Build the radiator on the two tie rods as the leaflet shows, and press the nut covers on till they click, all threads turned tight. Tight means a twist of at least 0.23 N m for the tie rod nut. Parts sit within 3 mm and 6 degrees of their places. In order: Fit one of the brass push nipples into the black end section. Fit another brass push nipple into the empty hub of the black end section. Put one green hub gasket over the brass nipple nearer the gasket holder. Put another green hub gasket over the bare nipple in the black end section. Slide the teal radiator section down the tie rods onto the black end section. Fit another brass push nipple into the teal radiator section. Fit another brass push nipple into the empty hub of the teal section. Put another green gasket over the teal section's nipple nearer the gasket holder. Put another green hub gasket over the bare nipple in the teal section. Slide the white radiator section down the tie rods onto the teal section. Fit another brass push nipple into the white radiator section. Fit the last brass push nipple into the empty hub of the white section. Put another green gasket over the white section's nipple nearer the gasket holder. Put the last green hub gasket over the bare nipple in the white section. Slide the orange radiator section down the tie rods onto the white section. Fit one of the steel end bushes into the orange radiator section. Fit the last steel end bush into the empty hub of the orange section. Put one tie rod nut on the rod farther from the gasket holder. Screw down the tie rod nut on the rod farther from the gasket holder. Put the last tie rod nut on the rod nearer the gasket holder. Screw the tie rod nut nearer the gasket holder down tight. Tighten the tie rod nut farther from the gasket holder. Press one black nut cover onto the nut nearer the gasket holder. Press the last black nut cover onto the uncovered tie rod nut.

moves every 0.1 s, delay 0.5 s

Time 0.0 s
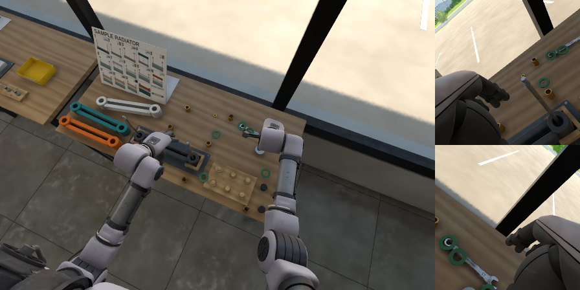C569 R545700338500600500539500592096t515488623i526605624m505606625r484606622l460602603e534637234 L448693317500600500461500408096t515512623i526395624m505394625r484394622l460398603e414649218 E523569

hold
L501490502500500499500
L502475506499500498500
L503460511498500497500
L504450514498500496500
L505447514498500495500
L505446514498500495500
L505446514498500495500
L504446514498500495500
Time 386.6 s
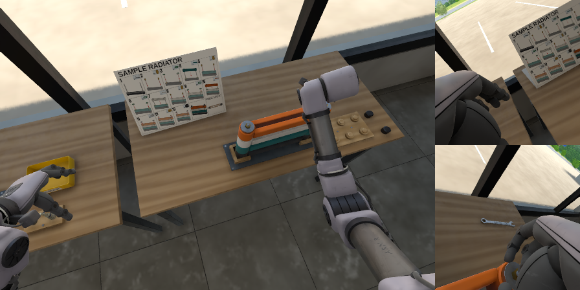C564 R582648363501600500550499587014t515526608i523567610m505544574r489540566l473537559e578637269 L401634280519598506530500405096t515512623i526395624m505394625r484394622l460398603e400635187 E483564

R487500497500481500500
R487500497500481500500
R487500496500480501500
R488500496500482501500
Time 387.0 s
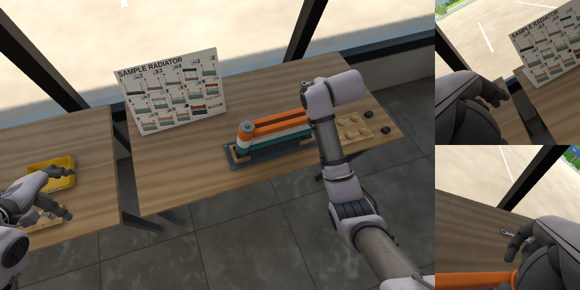C564 R576648361501600500521500598014t515526608i523567610m505544574r489540566l473537559e583637266 L401634280519598506530500405096t515512623i526395624m505394625r484394622l460398603e400635187 E483564

R490500497500485500500
R492500499500489500500
hold
hold
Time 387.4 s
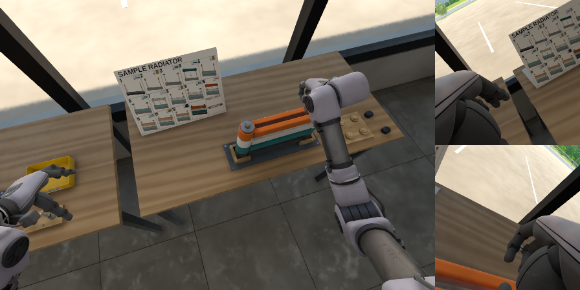C564 R571648360501600500497500600014t515526608i523567610m505544574r489540566l473537559e585637265 L401634280519598506530500405096t515512623i526395624m505394625r484394622l460398603e400635187 E483564

R500500500
hold
hold
B500500501
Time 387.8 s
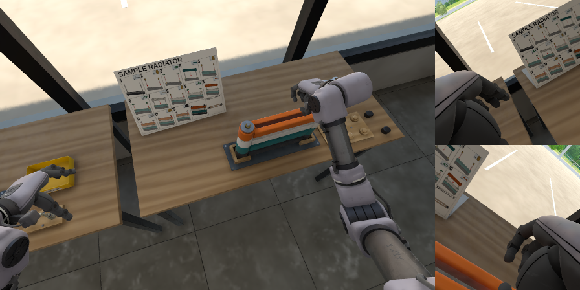C564 R566648359501600500474500597014t515526608i523567610m505544574r489540566l473537559e588636265 L401634280519598506530500405096t515512623i526395624m505394625r484394622l460398603e400635187 E483564

B493503509
B480510524
B465517539
B456521549
B455521550
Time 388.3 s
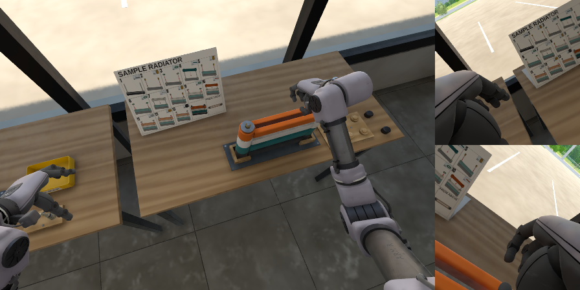C564 R566648359500600500474500597014t515526608i523567610m505544574r489540566l473537559e588636265 L401634280519598506530500405096t515512623i526395624m505394625r484394622l460398603e400635187 E483564

B464518541
B478511525
hold
hold
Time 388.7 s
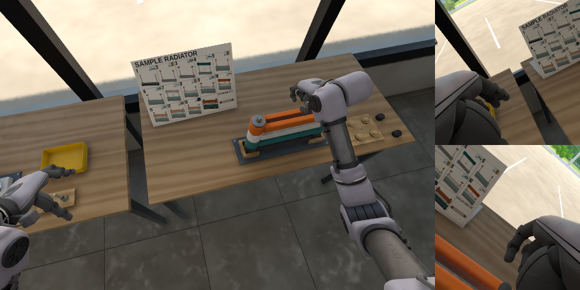C564 R566648359500600500474500597014t515526608i523567610m505544574r489540566l473537559e588636265 L401634280519598506530500405096t515512623i526395624m505394625r484394622l460398603e400635187 E483564

hold
hold
hold
hold
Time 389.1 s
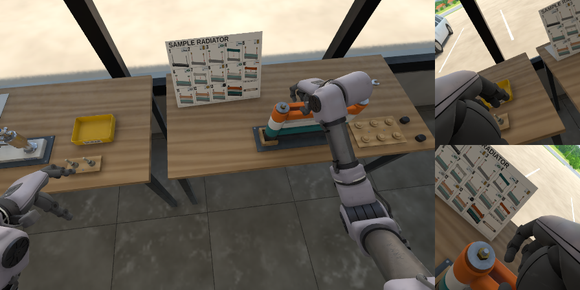C564 R566648359500600500474500597014t515526608i523567610m505544574r489540566l473537559e588636265 L401634279519598506530500405096t515512623i526395624m505394625r484394622l460398603e400635188 E483564

hold
R496500499500494500500
R492500497500488500500
R489500497500483500500
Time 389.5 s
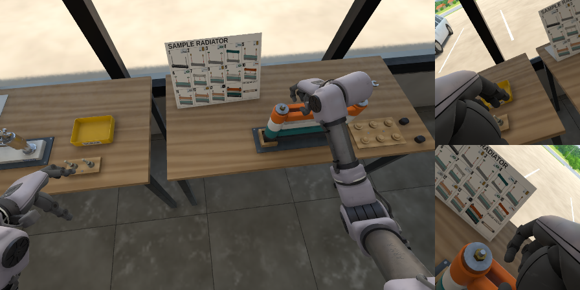C564 R566648359500600500474500597014t515526608i523567610m505544574r489540566l473537559e588636265 L401634280519598506530500405096t515512623i526395624m505394625r484394622l460398603e400635187 E483564

R487500496500481500500
R486500496500480500500
R487500496500481500500
R489500496500483500500
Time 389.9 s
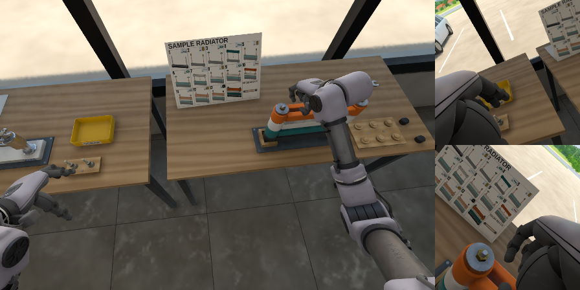C564 R565648359500600500469500595014t515526608i523567610m505544574r489540566l473537559e588636265 L401634280519598506530500405096t515512623i526395624m505394625r484394622l460398603e400635187 E483564

R491499497499486501500
R495500499499492501500
R498500500
R499500499500500500500
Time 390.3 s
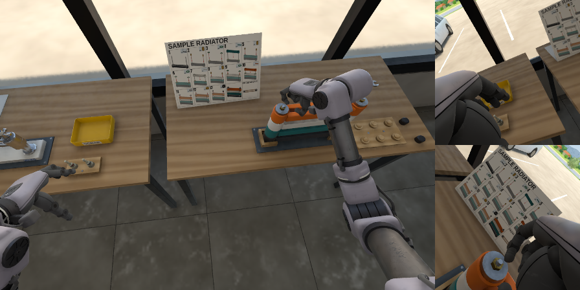C564 R560648357501600501445500583014t515526608i523567610m505544574r489540566l473537559e589635266 L401634280519598506530500405096t515512623i526395624m505394625r484394622l460398603e400635187 E483564

hold
R500501502
R499506510
R498511518
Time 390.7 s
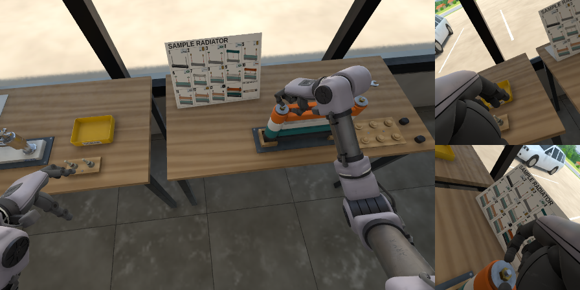C564 R557648356500600500432500573014t515526608i523567610m505544574r489540566l473537559e589634268 L401634280519598506530500405096t515512623i526395624m505394625r484394622l460398603e400635187 E483564

R497515519
R499518515t500502500i500498500
R499518508
R500515503t501505499i500496498m500500498r500500498l500500499
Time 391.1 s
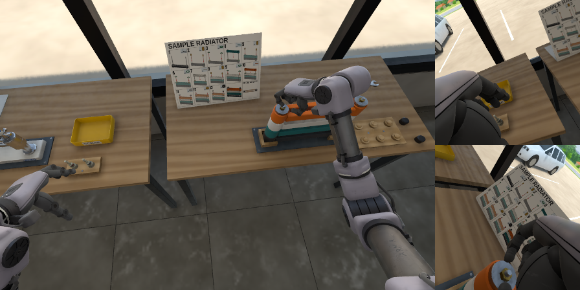C564 R556649358500600500432500573014t515526608i523567610m505544574r489540566l473537559e587634269 L401634280519598506530500405096t515512623i526395624m505394625r484394622l460398603e400635187 E483564

R500509500t500499500i500499500m500500501r500500501l500500501
Rt500501499i500498499m500500499r500499500l500501500
Rt500504499i499495499m500500497r500500498l500500498
Rt501508498i500493497
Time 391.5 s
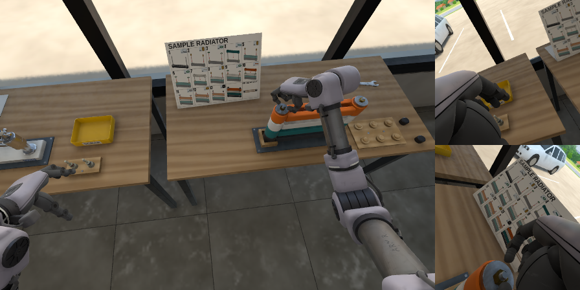C564 R556655363500600500432500573013t515527608i523566609m505544574r489540566l473537559e582633272 L401634280519598506530500405096t515512623i526395624m505394625r484394622l460398603e400635187 E483564

Ri500494498m500500497r500500497l500500498
Rt501507498i500495499m500500497r500500497l500500498
Rt501505499i500496500m500500497l500500498
Rt500504499i500497499m500500497r500500497l500500498
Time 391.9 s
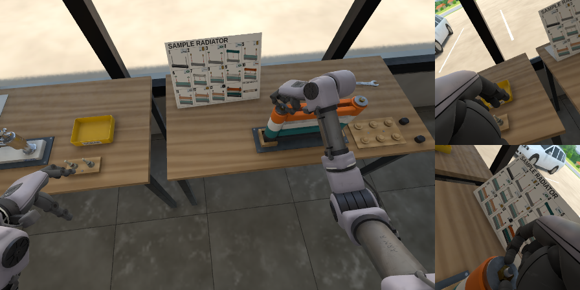C564 R556658364500600500432500573010t516529607i522563608m505544573r489540566l473538559e581634271 L401634280519598506530500405096t515512623i526395624m505394625r484394622l460398603e400635187 E483564

Rt501505498i500496498m500500497l500500498
Rt501506498m500500497r500501497l500501498
Rm500500497l500501498
Rt501505498i500497498m500501498r500501498l500501498
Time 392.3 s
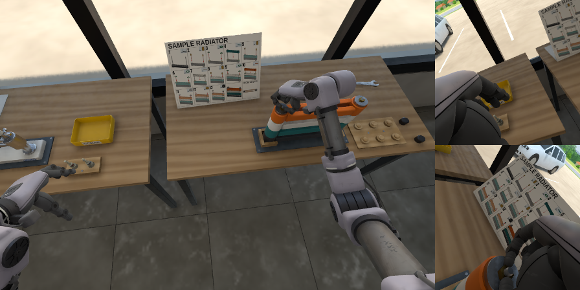C564 R556658364500600500432500573005t516532608i522559608m505544568r489540561l473538556e582634271 L401634280519598506530500405096t515512623i526395624m505394625r484394622l460398603e400635187 E483564

Rt501508497i500494497r500501499
R499500500500505500500t503519490i499484490m500500501r500501500l500501500
R499500500500512500500t504528483i498477482m500500501
R499500500500520500500t506531479i498474478r500501500l500501500
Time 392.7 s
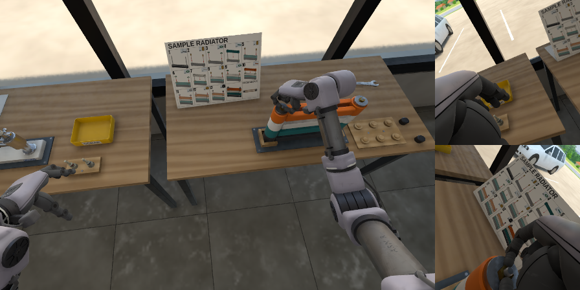C564 R556658364500600500432500573005t516532608i522559608m505544564r488541558l473539553e582634271 L401634280519598506530500405096t515512623i526395624m505394625r484394622l460398603e400635187 E483564

R500500500500526500500t507532478i498473477m500501499r500501499l500501499
R499500500500529500500t508534476i498471475
R499500500501530500500
R499500500501531500500m500500499
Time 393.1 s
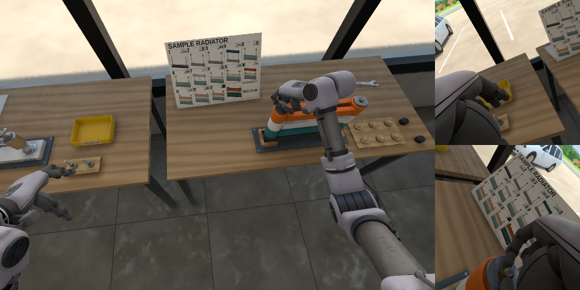C564 R556658364500600500435500576004t515532607i522559608m505544564r488542557l472539552e581634271 L401634280519598506530500405096t515512623i526395624m505394625r484394622l460398603e400635187 E483564

R499501501500530500500
R499501501500531500500
R499501501500531500500
R499501500500530500500
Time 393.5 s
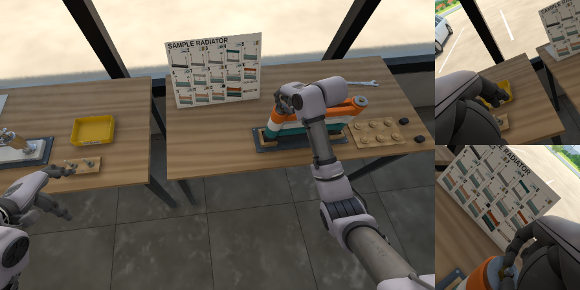C564 R556658363500600500467500594004t514533608i522560609m505545563r488543556l472540551e576638267 L401634280519598506530500405096t515512623i526395624m505394625r484394622l460398603e400635187 E483564

R499501501500530499500
R499501501500530499500
R499501501500530500500
R500501501500530500500i498469473
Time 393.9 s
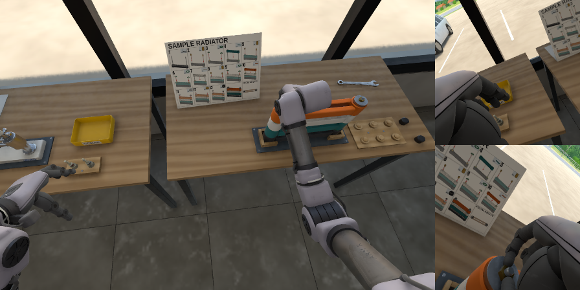C564 R556658363500600500510500600004t513534608i522560609m505545563r488543556l472540551e565641265 L401634280519598506530500405096t515512623i526395624m505394625r484394622l460398603e400635187 E483564

R500501501500531500500
R500501501500531499500
R501501501500530499500
R501501501500524499500t515532475
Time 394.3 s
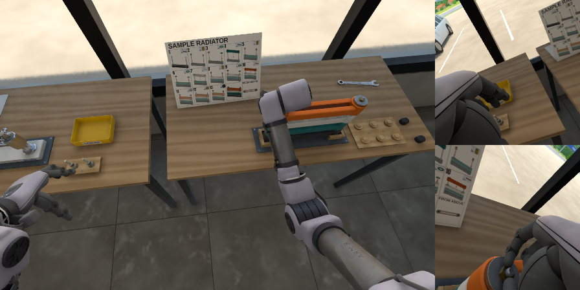C564 R556658363500600500550500587004t511534608i522560609m505545563r488543556l472540551e554641266 L401634280519598506530500405096t515512623i526395624m505394625r484394622l460398603e400635187 E483564

R501501501500518500500
R501500501500510500500
hold
hold
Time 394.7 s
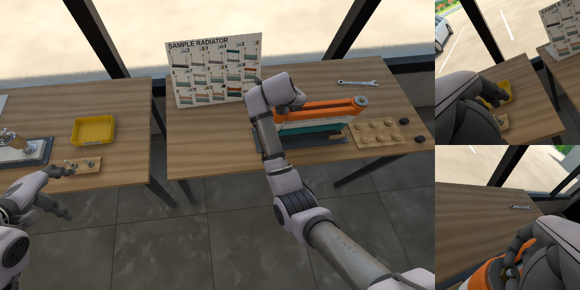C564 R556658363500600500584500554003t508535608i522560609m505545563r488543556l472540551e545635272 L401634280519598506530500405096t515512623i526395624m505394625r484394622l460398603e400635187 E483564

Rt513526482i498475481
Rt505510496i499490495
Rt500499500i500501500
hold
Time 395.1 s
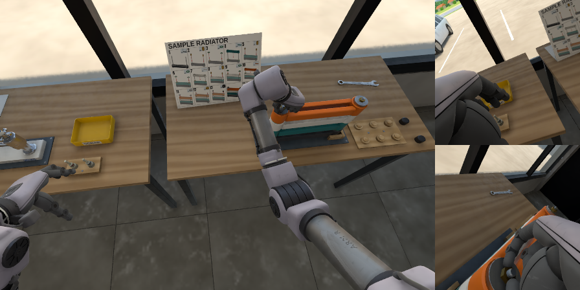C564 R555658363500600500592500540002t508535608i522560609m505545563r488543556l472540551e543633275 L401634280519598506530500405096t515512623i526395624m505394625r484394622l460398603e400635187 E483564

Rt500499500i500502500
Ri500502500
Rt501497500i501503500
Rt504492500i501506500m500499503r500499503l500499502
Rt507492500m500498507r500498506l500499504
Rt507496500i500502500m500498507r500497507l500499504
R500499500t504500500m500500506r500499505l500499504
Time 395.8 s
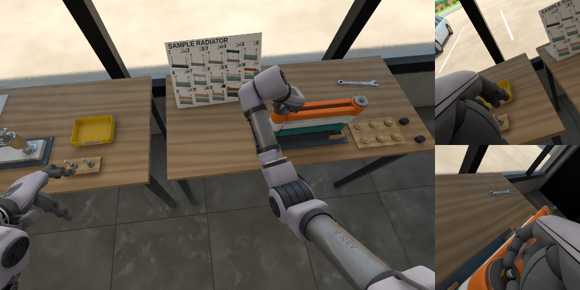C564 R556658363500600500592500540005t507533608i522560609m505545563r488543556l472540551e543633275 L401634280519598506530500405096t515512623i526395624m505394625r484394622l460398603e400635187 E483564

R500490500t502502500m500501505r500500504l500499504
R500480500i500499501l500499503
R500475500m500500502l500499502
R500478500
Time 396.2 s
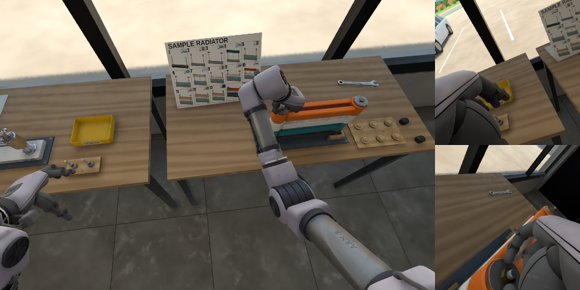C564 R556658363500600500592500540014t511526608i523566609m505544566r488542559l472540553e543633275 L401634280519598506530500405096t515512623i526395624m505394625r484394622l460398603e400635187 E483564

R500487499
R500495500
hold
hold
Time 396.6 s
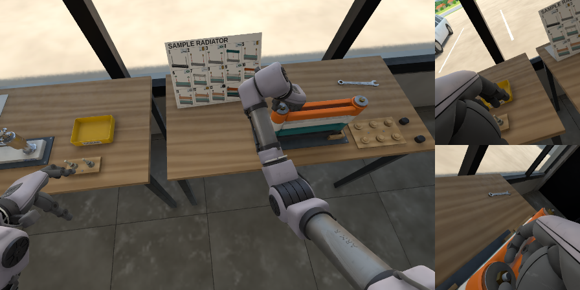C564 R556653363500600500592500540013t515527608i523566610m505544574r489540566l473538559e543631277 L401634280519598506530500405096t515512623i526395624m505394625r484394622l460398603e400635187 E483564

hold
Rt500498504i500505505m500500504
Rt500488513i501517514m500505523
Rt500473516i502531515m500525543
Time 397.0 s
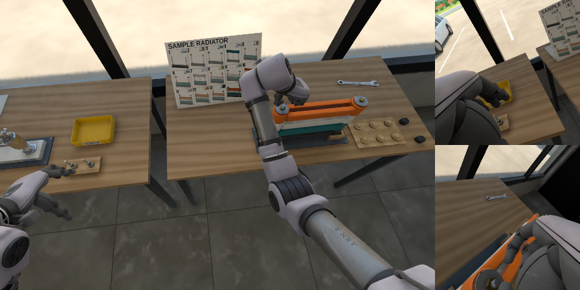C564 R556648363500600500592500540012t515527608i523565610m505544574r489541566l473538559e542630278 L401634280519598506530500405096t515512623i526395624m505394625r484394622l460398603e400635187 E483564

Rt500466510i503529508m500549542
Ri502520499m500550525
Rt500487498m500535506
Rm500518500
hold
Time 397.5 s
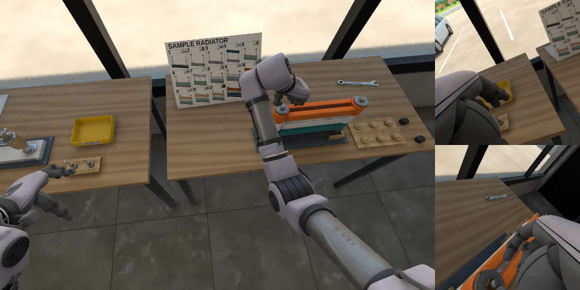C564 R556648363500600500592500540028t515519618i523578622m505545591r489541566l473538559e542630278 L401634280519598506530500405096t515512623i526395624m505394625r484394622l460398603e400635187 E483564

R502499500t500502501i500501500m500496500
R510496499500497500500t500506501i500498499m500490500
R519493497500494500500t500510501i499494499m500488500
R529489496500492500500t500511501i499492500m500489501
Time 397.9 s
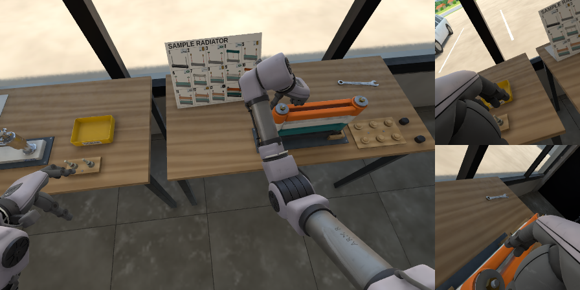C564 R556648363500600500592500540096t515489623i526602626m505600625r489541566l473538559e542630278 L401634280519598506530500405096t515512623i526395624m505394625r484394622l460398603e400635187 E483564

R534487495500491500500t500510500i499491500m500490500
R532487496500491500500t500506499i499490500m500490500
R524490497500493500500t500504499i499489500m500490500
R513495498t500506500i499490500m500495500
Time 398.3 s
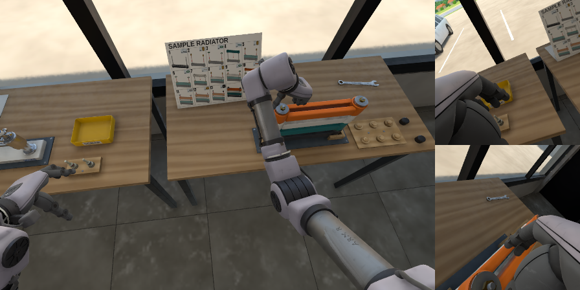C564 R558647363500600500591500542092t515491624i525599626m505597625r489541566l473538559e544631278 L401634280519598506530500405096t515512623i526395624m505394625r484394622l460398603e400635187 E483564

Rt500509500i500495500m500496500
Rt500510500i500496500
Rt501513499i499492499m500491498r500500499l500500499
Rt500499500i500499500m500499500r500499500l500500501
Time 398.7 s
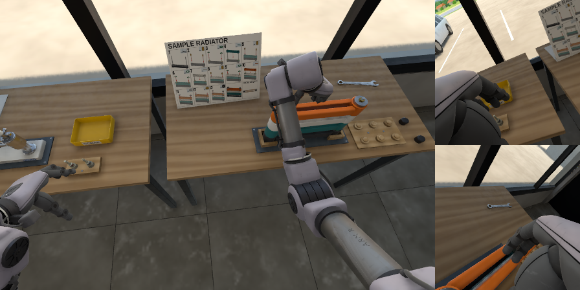C564 R571642361500600500585500553067t515503625i524587625m505584625r489541566l473538559e555633277 L401634280519598506530500405096t515512623i526395624m505394625r484394622l460398603e400635187 E483564

Rt500499500i500501500 B503495498
Rt500499500r500500501 B508487495
Rt500501500i500501500 B513476491
Rl500500499 B518466488
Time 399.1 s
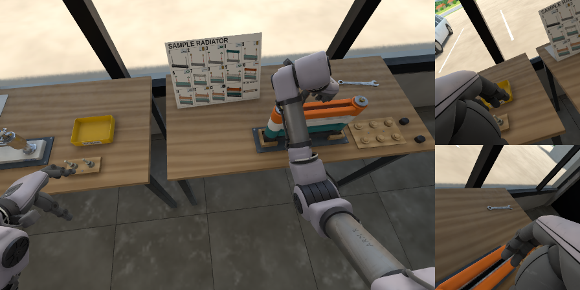C564 R573641361500600500584500554049t515514625i523578625m505578625r489541566l473538559e559634277 L401634280519598506530500405096t515512623i526395624m505394625r484394622l460398603e400635187 E483564

B523457485
B527450482
B530446480
B531442479
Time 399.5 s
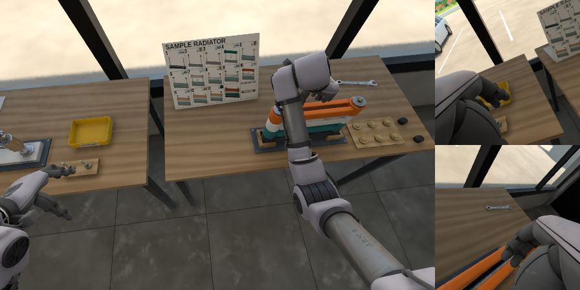C564 R573641361500600500584500554047t515515624i523577625m505577625r489540566l473538560e558634276 L401634280519598506530500405096t515512623i526395624m505394625r484394622l460398603e399635186 E483564

B532440478
B532440479
R500500500 B531442479
B529445480
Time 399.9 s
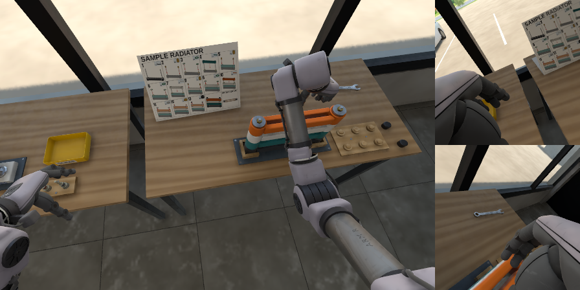C564 R573641361500600500584500554047t515515625i523578625m505577625r489540566l473538559e556634274 L401634280519598506530500405096t515512623i526395624m505394625r484394622l460398603e398635184 E483564

B525452482
B522460485
B518468488
B513477492
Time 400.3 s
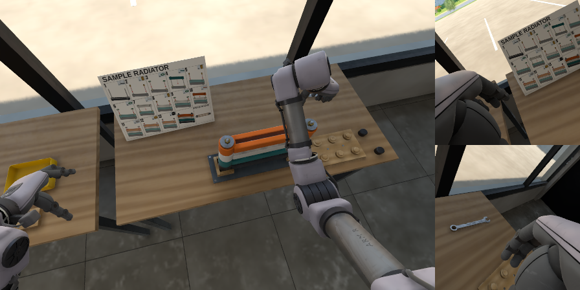C564 R573641361500600500584500554047t515515625i523578625m505577625r489540566l473538559e559634277 L401634280519598506530500405096t515512623i526395624m505394625r484394622l460398603e400635187 E483564

B507487496
hold
hold
hold
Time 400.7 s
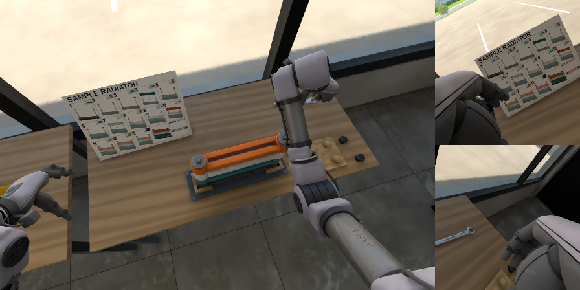C564 R573641361500600500584500554047t515515625i523578625m505577625r489540566l473538559e557633275 L401634280519598506530500405096t515512623i526395624m505394625r484394622l460398603e399635185 E483564

hold
hold
hold
R509511499500497500500
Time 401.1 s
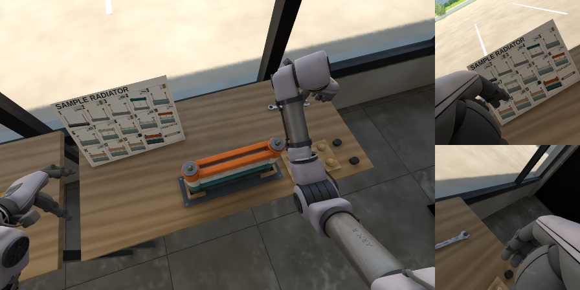C564 R573641361500600500584500554047t515515625i523578625m505577625r489540566l473538559e559633277 L401634280519598506530500405096t515512623i526395624m505394625r484394622l460398603e400635187 E483564

R520523498500494500500
R530533495500492500500
R533537495500491500500
R535539495500491500500
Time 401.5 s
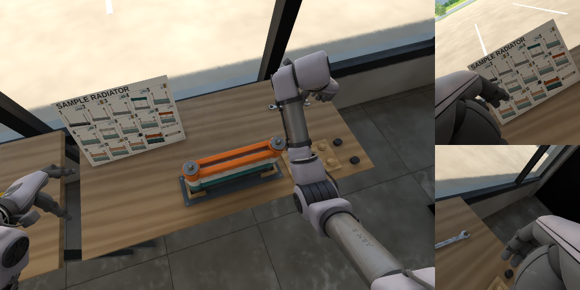C564 R573641361500600500584500554047t515515625i523578625m505577625r489540566l473538559e559633277 L401634280519598506530500405096t515512623i526395624m505394625r484394622l460398603e400635187 E483564

R535540496500490500500
R535539496501490500500
R534539495501490500500
R535539495500491500500
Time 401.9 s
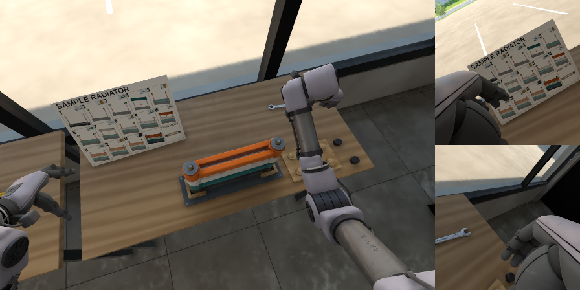C564 R583653360500600500578500563047t515515625i523578625m505577625r489540566l473538559e571638269 L401634280519598506530500405096t515512623i526395624m505394625r484394622l460398603e400635187 E483564

R535539495500491500500
R535539496501490500500
R535540495501490500500
R535539495501491500500
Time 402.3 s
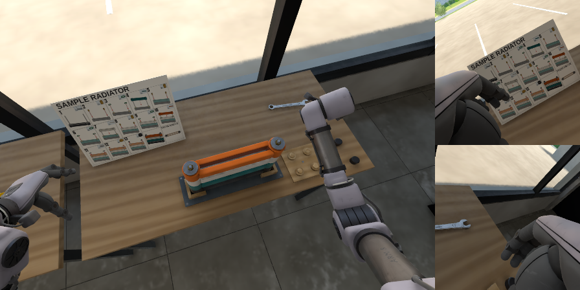C564 R598669358500600500568500573047t515515625i523578625m505577625r489540566l473538559e587639259 L401634280519598506530500405096t515512623i526395624m505394625r484394622l460398603e400635187 E483564

R533538496500491500500
R530534497500492500500
R522526497501493500500
R513515498
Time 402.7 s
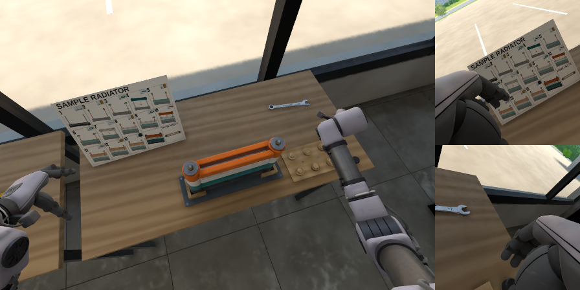C564 R611684356500600500559500581047t515515625i523578625m505577625r489540566l473538559e596638254 L401634280519598506530500405096t515512623i526395624m505394625r484394622l460398603e400635187 E483564

hold
hold
hold
R500500500
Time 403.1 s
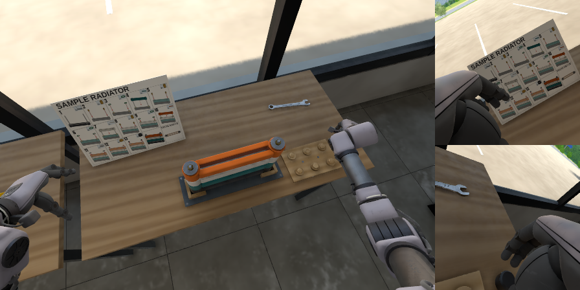C564 R624699355500600500549501587047t515515625i523578625m505577625r489540566l473538559e601636253 L401634280519598506530500405096t515512623i526395624m505394625r484394622l460398603e400635187 E483564

hold
hold
R499500499
hold
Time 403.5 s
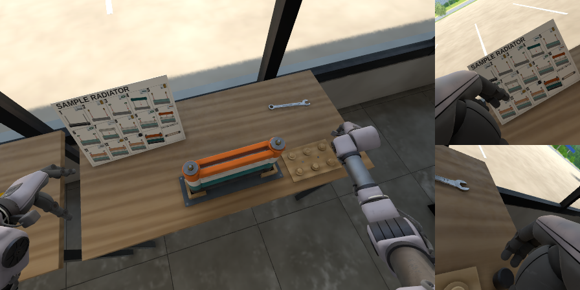C564 R626701354500600500547500588047t515515625i523578625m505577625r489540566l473538559e601635253 L401634280519598506530500405096t515512623i526395624m505394625r484394622l460398603e400635187 E483564

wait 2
R510506505
R520513510
R521517512
R516520509
R508522503
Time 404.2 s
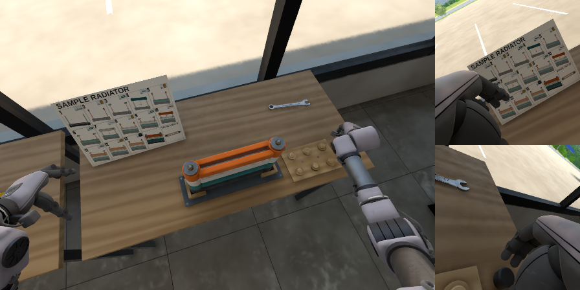C564 R626701354500600501547500588047t515515625i523578625m505577625r489540566l473538559e601635253 L401634280519598506530500405096t515512623i526395624m505394625r484394622l460398603e400635187 E483564

R502520501
R500512500
hold
hold
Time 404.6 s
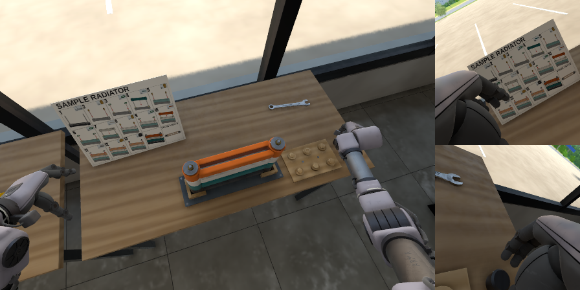C564 R632707358500600500547500588047t515515625i523578625m505577625r489540566l473538559e597633263 L401634280519598506530500405096t515512623i526395624m505394625r484394622l460398603e400635187 E483564

Rt500502500i500498500m500498500
Rt500505500i500495500m500495500
Rt500505500m500495500
Rt500505500i500495500m500495500
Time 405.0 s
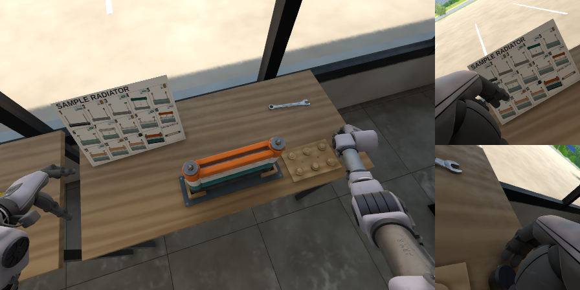C564 R634713358500600500547500588047t515515625i523578625m505577625r489540566l473538559e593631268 L401634280519598506530500405096t515512623i526395624m505394625r484394622l460398603e400635187 E483564

Rt500504500i500495500m500495500
Rt500504500i500495500m500495500
Rt500505500i500495500m500495500
Rt500505500i500495500m500495500
